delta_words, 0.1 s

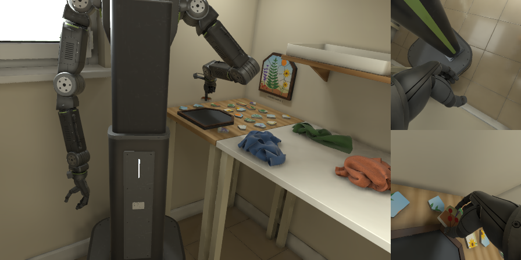R 97 462 1662, 0 100 0, 7 0 100, 30, tips 13 11 104, 13 69 105, 5 38 53, -9 35 47, -18 35 43. L -445 805 1109, -58 80 -19, -80 -60 -8, 40, tips 13 -13 104, 18 -66 105, 3 -66 106, -10 -66 102, -23 -68 92. Base. Camera 1335, 3 37 93, 100 -8 0

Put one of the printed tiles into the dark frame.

R left 33 down 2 near 41 cw 13 close 15t500510499i501491499m500500500r500500500l501499501 L right 0 close 1t500500500r500500500l500501500
